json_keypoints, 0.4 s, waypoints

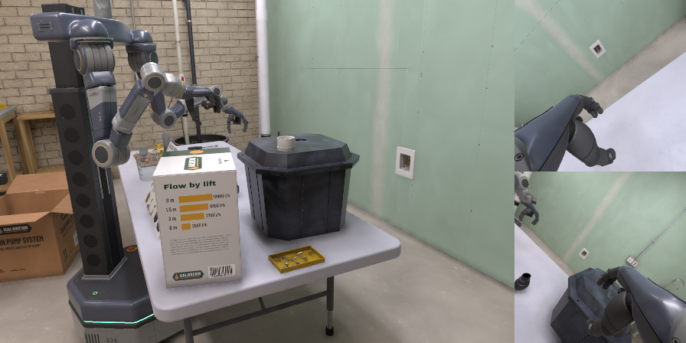R 420 -141 935, 30 29 -91, 66 63 42, 67, tips 15 6 125, 24 88 125, 7 87 125, -10 40 66, -21 39 59. L 416 583 753, 0 0 -100, -89 -46 0, 68, tips 15 -5 124, 23 -89 125, 6 -88 125, -10 -40 66, -21 -38 59. Base. Camera 703 -1423 1107, -9 96 -28, 100 8 -4
{"right": {"points": [384.2, -176.5, 1043.4, 392.0, -168.5, 916.3, 449.0, -114.2, 952.8], "thumb": [15.0, 5.7, 124.6], "index": [23.9, 87.7, 125.5], "middle": [6.6, 87.3, 124.7], "ring": [-9.9, 40.0, 66.5], "little": [-21.0, 38.5, 59.2]}, "left": {"points": [416.6, 582.5, 873.1, 377.0, 562.5, 753.2, 455.4, 603.0, 753.0], "thumb": [15.0, -5.1, 124.0], "index": [23.2, -88.5, 125.3], "middle": [6.4, -88.2, 125.0], "ring": [-10.1, -40.4, 66.3], "little": [-21.0, -38.4, 59.2]}, "base": [0.0, 0.0, 0.000]}

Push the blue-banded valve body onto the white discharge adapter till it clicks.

{"right": {"points": [383.3, -175.7, 1044.9, 391.4, -168.3, 917.7, 448.5, -113.7, 954.3], "thumb": [15.9, 4.9, 123.8], "index": [23.9, 87.4, 126.0], "middle": [6.1, 87.2, 124.4], "ring": [-10.0, 40.0, 66.2], "little": [-20.7, 38.6, 59.2]}, "left": {"points": [415.9, 583.3, 873.2, 376.3, 563.6, 753.2, 455.1, 604.0, 753.2], "thumb": [15.6, -5.2, 123.8], "index": [23.2, -89.2, 125.2], "middle": [6.4, -88.3, 125.0], "ring": [-10.3, -40.1, 66.1], "little": [-20.5, -38.5, 59.3]}, "base": [-67.4, 94.8, 0.225]}
